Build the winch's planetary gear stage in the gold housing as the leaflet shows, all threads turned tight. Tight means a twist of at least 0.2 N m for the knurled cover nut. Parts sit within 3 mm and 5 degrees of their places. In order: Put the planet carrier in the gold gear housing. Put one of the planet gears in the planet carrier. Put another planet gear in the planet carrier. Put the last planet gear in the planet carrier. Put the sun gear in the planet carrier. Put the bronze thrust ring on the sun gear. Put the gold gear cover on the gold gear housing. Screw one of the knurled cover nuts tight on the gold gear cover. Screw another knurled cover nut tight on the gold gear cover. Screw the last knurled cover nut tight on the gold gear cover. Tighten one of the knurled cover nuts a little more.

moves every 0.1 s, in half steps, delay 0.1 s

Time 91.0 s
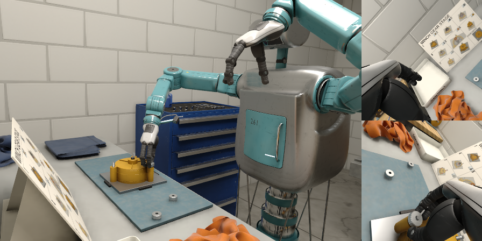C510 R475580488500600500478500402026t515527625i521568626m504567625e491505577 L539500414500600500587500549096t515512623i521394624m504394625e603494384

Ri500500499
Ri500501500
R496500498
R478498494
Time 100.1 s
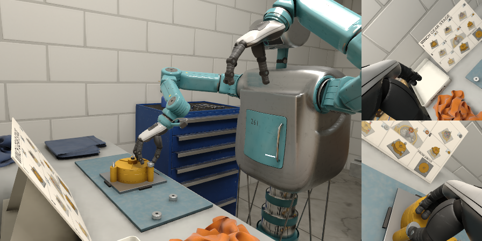C510 R474577486499600499404499472026t516528624i521570626m504569625e488506562 L540500414500600500587500549096t515512623i521394624m504394625e603494384

R503512508500460500500t498497501i500499500
R500500500500460500500t501504499
R500500500500460500500t502506499i501499499e504490530
R500500500500462500500
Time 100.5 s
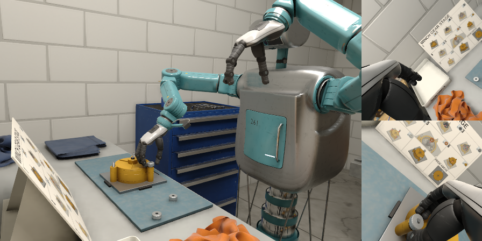C510 R475580487500600501416500446032t514522625i521569626m504569625e489507569 L540500414500600500587500549096t515512623i521394624m504394625e603494384

R500500500500462500500
R500500500500462500500
R500500500498460499500
R500498500498460499500e504486515
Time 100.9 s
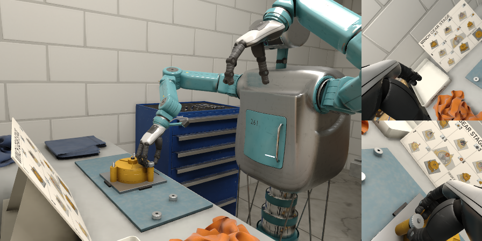C510 R475580487500600501434500425029t515525625i522568625m504569625e490506574 L540500414500600500587500549096t515512623i521394624m504394625e603494384

R500500500500462500500
R500500500500462500500
R500502500501460498500
R500500500500460500500
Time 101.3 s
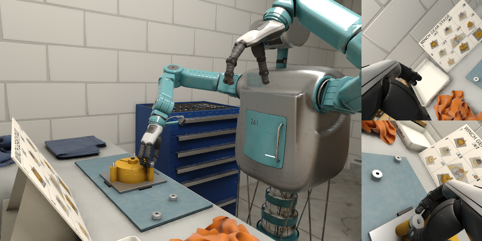C510 R475580487500600500458500409029t515525625i522568625m504569625e490503576 L540500414500600500587500549096t515512623i521394624m504394625e603494384

R500498500499464502500
R500500500500478500500
hold
R500500500500498500500
